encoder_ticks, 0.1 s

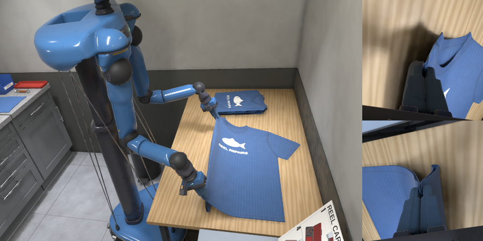R joints 42 -14 113 13 -77 -120, 371 -415 114, 42 -9 -90, -88 20 -43, 5. L joints 1 -5 104 6 -73 -103, 501 199 107, 43 -10 -90, 88 -19 44, 5. Torso joints 777. Base. Camera 356 -1236 1096, -4 82 -57, 99 -2 -11
2527,1888,3339,2191,1168,683,5,2056,1991,3227,2117,1216,871,5,777,0,0,2048

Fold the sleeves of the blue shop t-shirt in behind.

2526,1889,3338,2190,1168,685,7,2057,1987,3225,2118,1225,869,7,777,0,0,2048
